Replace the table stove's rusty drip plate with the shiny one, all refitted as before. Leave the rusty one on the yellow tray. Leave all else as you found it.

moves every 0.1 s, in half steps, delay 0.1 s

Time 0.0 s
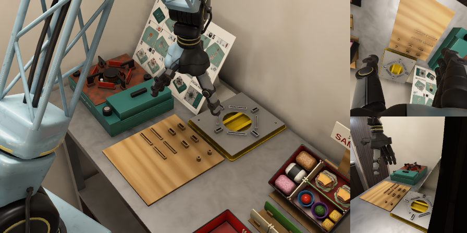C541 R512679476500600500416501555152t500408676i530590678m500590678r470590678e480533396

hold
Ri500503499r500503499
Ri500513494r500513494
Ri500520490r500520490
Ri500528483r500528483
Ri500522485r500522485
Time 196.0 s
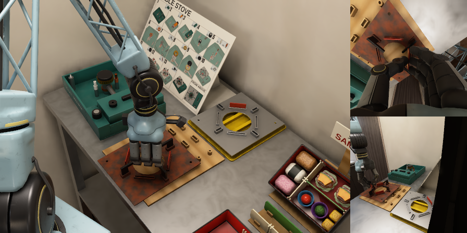C541 R489711451502600499489499401000t500488676i530510678m500510678r470509678e438540428

R589500556499500506500
R591500555499500506500
R589500555499500504500
R589500555501500504500
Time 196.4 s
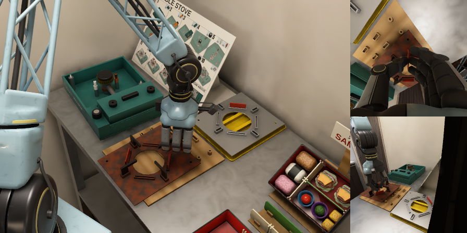C541 R508711463497600497489497401000t500488676i530510678m500510678r470509678e447548437

R591500555501500504500
R591500555499500506500
R589500556499500506500
R589502556501500504500
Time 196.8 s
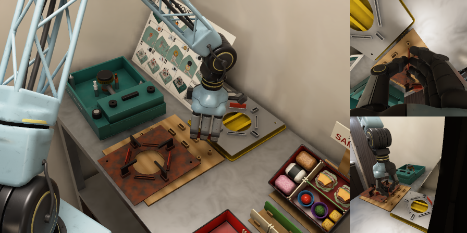C541 R531710476492600496489495401000t500488676i530510678m500510678r470509678e461562447

R589502555501500504500
R586502552501500504500
R571512544501500504500r500497499
R550524531
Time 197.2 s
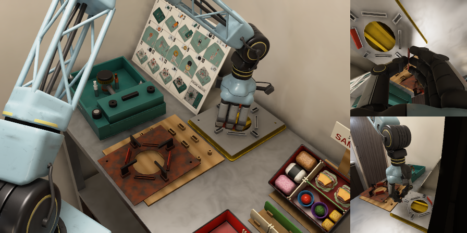C541 R550711488489599496489494401000t500488676i530510678m500510678r470509678e475574452

R526528516
R505526505
R498516500
hold
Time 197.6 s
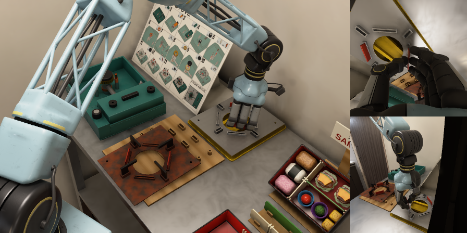C541 R554716491488599496489495401000t500488676i530510678m500510678r470509678e478579454

hold
hold
R498502500
R498506500500500502500
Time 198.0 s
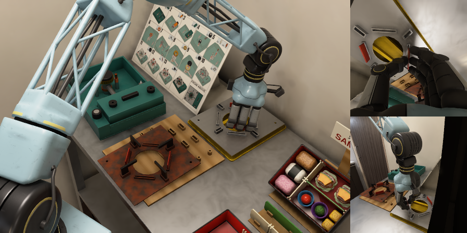C541 R554717491488599496489495401000t500488676i530510678m500510678r470509678e478579454

R500510498
R500512498
R498512500500502500500
R498510500
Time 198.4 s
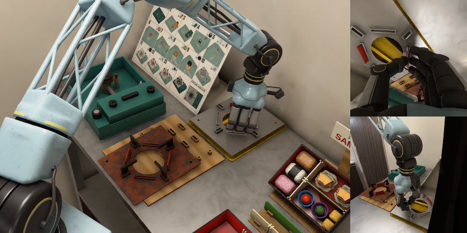C541 R554719490487599496489495401000t500488676i530510678m500510678r470509678e479581454

R500510500
R504508499
R506504499
R502504498499500492500
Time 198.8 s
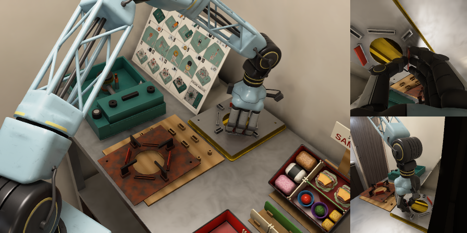C541 R554721490487599496488495401000t500488676i530510678m500510678r470509678e480582455

R494504499497500479500
R490504501497500477500
R494504501
R500506500
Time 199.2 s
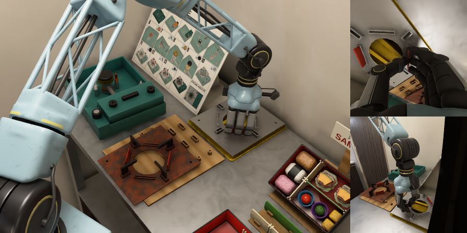C541 R554722490498600495488495401000t500488676i530510678m500510678r470510678e473581457

hold
hold
hold
Rr500497499
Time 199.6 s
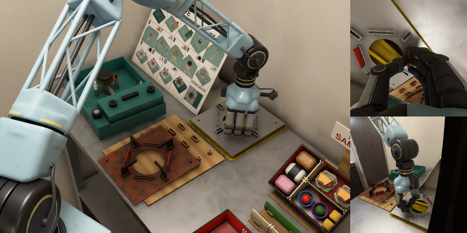C541 R554723490499600495488495401000t500488676i530510678m500510678r470510678e472581457

Rt500503498i500498499m500498499r500499499
Rt500499500i500501500m500501500r500500499
Rr500501500
Rt500499500i500501500m500501500
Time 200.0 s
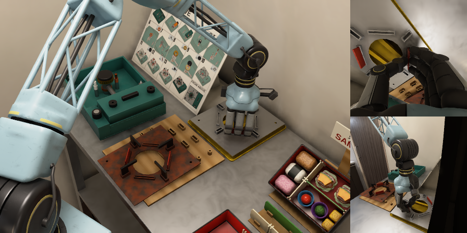C541 R554723490499600495488495401000t500487676i530510678m500511678r470510678e472581457

Rt500499500i500501500m500501500r500501500
Rt500498500i500502500m500502500r500502500
Rt500497500i500503500m500503500r500503500
Rt500498500i500502500m500502500
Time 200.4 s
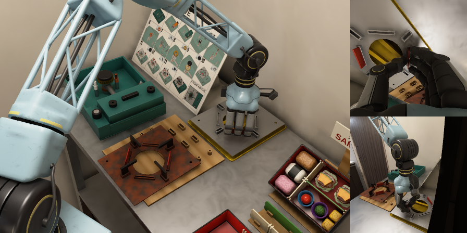C541 R554723490499600495488495401003t500486676i530512678m500512678r470512678e472581457

Rr500502500
hold
R500494498
R500482500
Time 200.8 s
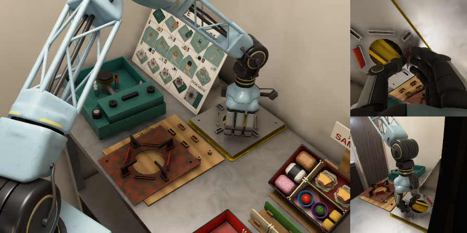C541 R554723490499600495488495401007t500484676i530514678m500514678r470514678e472581457

R500470500
R500462500
R501462504500494500500
R501466508500488500500t500499500
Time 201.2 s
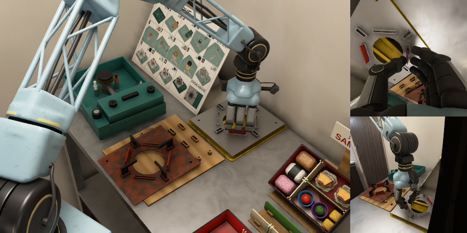C541 R554716490499600495488495401007t500484676i530514678m500514678r470514678e471578456

R501478510500470500500
R501488508500448500500
R503496506502434502500
R501498508502430502500
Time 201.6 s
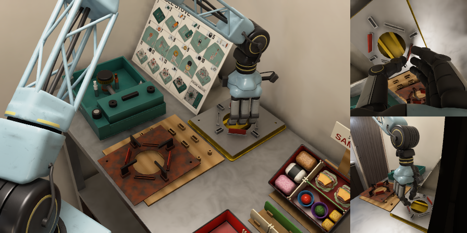C541 R554712492500600495517495402008t500483676i530514678m500514678r470514678e471574453

R501498510502428500500e518488484
R498498514502428500500
R500500512502428500500
R504500513502428500500
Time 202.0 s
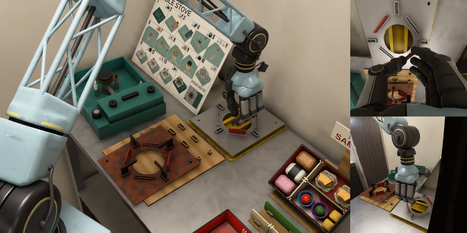C541 R554712495502600496566496425008t500483676i530514678m500514678r470514678e475571449

R502500512502430502500
R500498512502430502500
R503500510502428500500
R501500510502428500500
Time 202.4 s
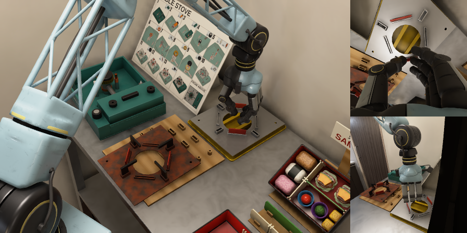C541 R555712498502600498595498470008t500483676i530514678m500514678r470514678e481569445

R500500512502430502500
R502500514500430502500
R502500512500428502500
R500500512500428502500
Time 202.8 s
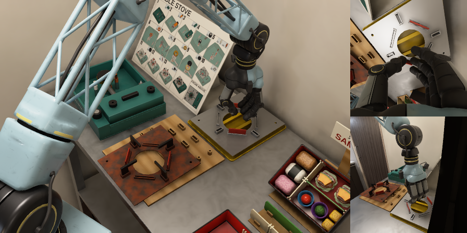C541 R555712501501600500595499531008t500483676i530514678m500514678r470514678e490569440

R500500512500428502500
R502500512500430502500
R502500512500430502500
R500500512500428502500
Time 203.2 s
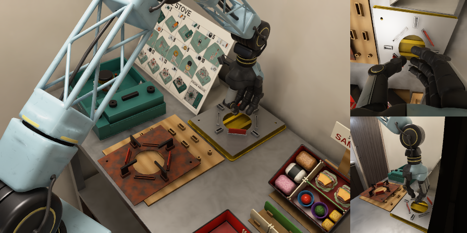C541 R556712503500600499571500571008t500483676i530514678m500514678r470514678e494570437

R502498512500430502500
R502498512500434502500
R501500510500446500500
R501500508500460500500
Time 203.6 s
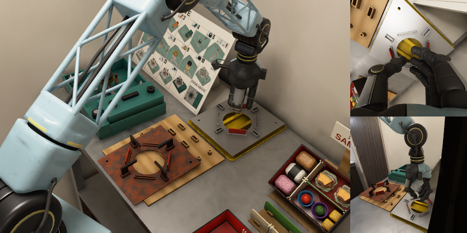C541 R556712506499600498527502596008t500483676i530514678m500514678r470514678e500572434

R499500504500476500500
hold
hold
hold
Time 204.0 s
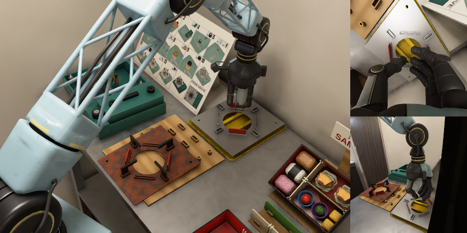C541 R556712507500600498512502599008t500483676i530514678m500514678r470514678e502572433

R500500500t500498500i500503500m500503500r500502500
Rt500495500i500506500m500506500r500506500
Rt500491500i500509500m500509500r500509500
Rt500489500i500511500m500511500r500511500
Rt500488500i500512500m500512500r500511500
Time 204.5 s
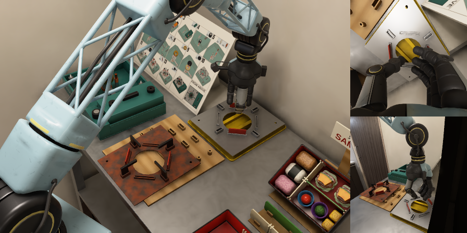C541 R556712507500600498512502599020t500477676i530521678m500521678r470521678e502572433

Rt500488500i500512500m500512500r500512500
Rt500488500i500512500m500512500r500512500
Rt500488500i500511500m500511500r500512500
Rt500488500i500511500m500511500r500512500
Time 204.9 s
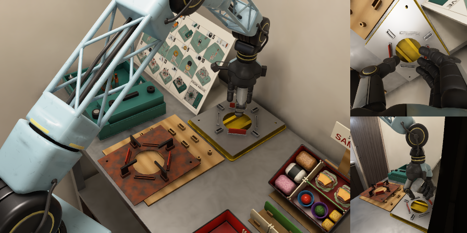C541 R556712507500600498512502599048t500464676i530535678m500535678r470535678e502572433

Rt500488500i500511500m500511500r500511500
Rt500487500i500512500m500512500r500512500
Rt500487500i500512500m500512500r500512500
Rt500487500i500512500m500512500r500512500
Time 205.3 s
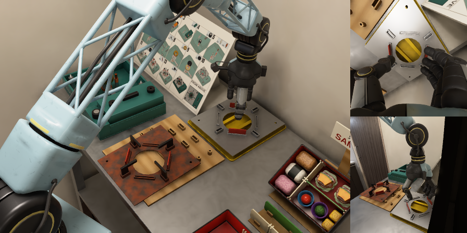C541 R556712507500600498512502599079t500448676i530550678m500550678r470551678e502572433

Rt500487500i500512500m500512500r500511500
Rt500488500i500512500m500512500r500511500
Rt500488500i500512500m500512500r500511500
Rt500488500i500511500m500511500r500512500
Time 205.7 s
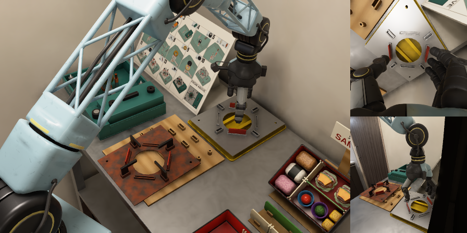C541 R556712507500600498512502599104t500436676i530563678m500563679r470563678e502572433

Rt500487500i500511500m500511500r500512500
Rt500487500i500511500m500511500r500512500
Rt500487499i500511499m500511499r500511499
Rt500488499i500511499m500511499r500511499
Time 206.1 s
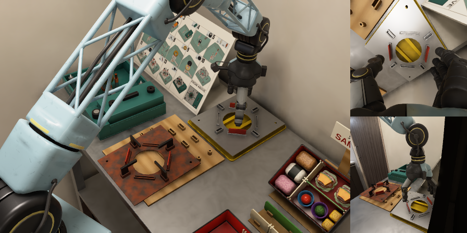C541 R556712507500600498512502599133t500421677i530577679m500577679r470578679e502572433

Rt500488500i500511500m500511500r500511500
Rt500493500i500508500m500508500r500508500
Rt500495500i500504500m500504500
hold
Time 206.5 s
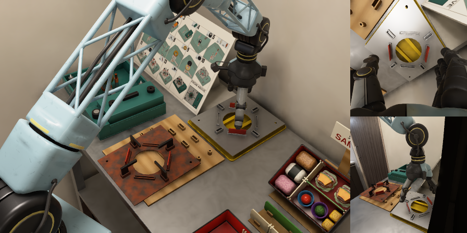C541 R556712507500600498512502599152t500407676i530590678m500590678r470591678e502572433

Rt500499500
R500504500t500502500i500497500m500498500r500497500
R502522500500498500500t500506500i500494500m500494500r500494500
R504538499t500509500m500491500
R504546499t500504500i500495500m500495500r500495500
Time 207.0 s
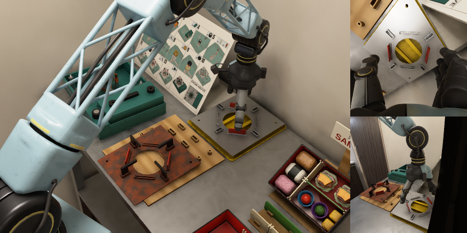C541 R556715507500600498511502599151t500411676i530586678m500586678r470586678e503574434

R502542498502500498500t500503500i500495500m500496500r500495500
R498534500t500502499
R500520500m500498500
R500510500t500499500m500501500
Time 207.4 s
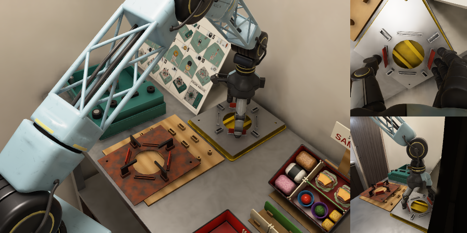C541 R557723507500600499511501599140t500417676i530580678m500580678r470580678e505579436

Rt500506502i500496501m500496501r500496501
Rt500501500i500500499m500499500r500499500
Rt500504501i500498500r500498500
Rt500511502i500495501m500495501r500495501
Rt500501499i500497500m500498499r500498499
